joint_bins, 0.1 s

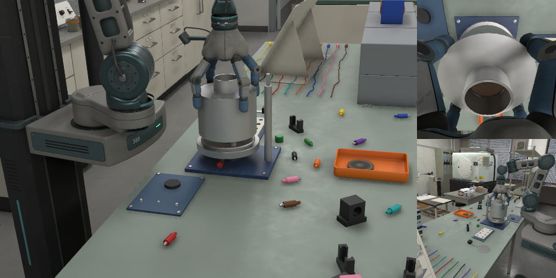R joints 26 -48 -20 130 -1 69 -30, 417 15 166, 0 0 -100, 61 80 0, 133, tips 0 -75 157, 77 0 158, 0 77 158, -75 0 158. Torso joints 575. Base. Camera 904 -1099 567, -40 83 -39, 91 42 -4

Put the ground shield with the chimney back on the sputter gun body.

128 128 129 131 128 124 128 187 128 128 128 128 128 128 128 128 128 128 128 128 128 128 128 128
